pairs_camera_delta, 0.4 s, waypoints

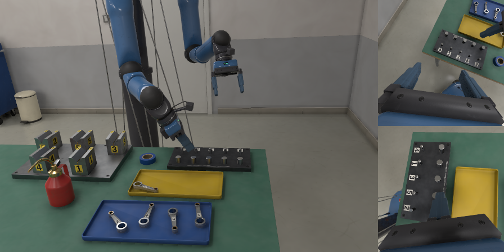R 1 73 1104, 55 74 40, 13 39 -91, 0. L 161 -140 1266, 13 98 -17, -99 12 -2, 94. Base. Camera 597, -6 -92 -40

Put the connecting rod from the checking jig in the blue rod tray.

R: position x=-100 y=+33 z=-64 rotation rx=+1.1 ry=+22.7 rz=+11.8 grip=+24 | L: position x=+0 y=+0 z=+0 | base forward=+0 left=+0 turn_left=+0.0
